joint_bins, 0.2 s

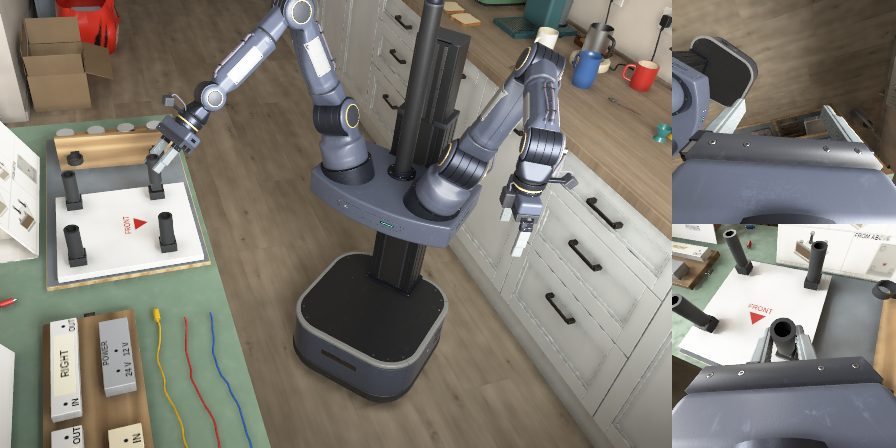R joints 1 14 -25 104 7 4 -22, 560 -439 966, 76 -21 -62, -28 -96 -1, 31. L joints 18 0 -1 89 -19 84 101, 355 416 1037, 0 0 -100, 87 50 0, 110. Torso joints 423. Base. Camera 1496 555 1879, -70 -35 -63, -51 86 9

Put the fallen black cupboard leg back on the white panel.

134 129 134 129 129 126 126 1 128 128 128 128 128 128 128 255 128 128 128 128
